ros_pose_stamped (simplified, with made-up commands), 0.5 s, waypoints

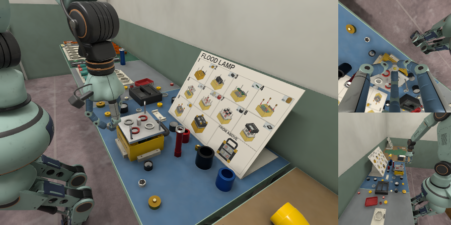R 213 -317 153, 0 1 -100, -15 99 1, 15, tips 0 -14 146, 13 7 146, -16 9 146. Base. Camera 123 -748 459, 46 71 -53, 85 -52 5
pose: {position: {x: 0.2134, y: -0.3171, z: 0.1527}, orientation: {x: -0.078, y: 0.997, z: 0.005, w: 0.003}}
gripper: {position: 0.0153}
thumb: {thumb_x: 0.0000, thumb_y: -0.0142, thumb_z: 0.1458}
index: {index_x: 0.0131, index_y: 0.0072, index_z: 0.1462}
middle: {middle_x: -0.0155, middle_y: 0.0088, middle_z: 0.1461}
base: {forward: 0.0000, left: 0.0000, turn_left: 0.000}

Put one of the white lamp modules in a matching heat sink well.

pose: {position: {x: 0.2134, y: -0.3165, z: 0.1530}, orientation: {x: -0.078, y: 0.997, z: 0.004, w: 0.003}}
gripper: {position: 0.0000}
thumb: {thumb_x: 0.0000, thumb_y: -0.0085, thumb_z: 0.1430}
index: {index_x: 0.0048, index_y: 0.0025, index_z: 0.1421}
middle: {middle_x: -0.0075, middle_y: 0.0047, middle_z: 0.1421}
base: {forward: 0.0000, left: 0.0636, turn_left: 0.000}
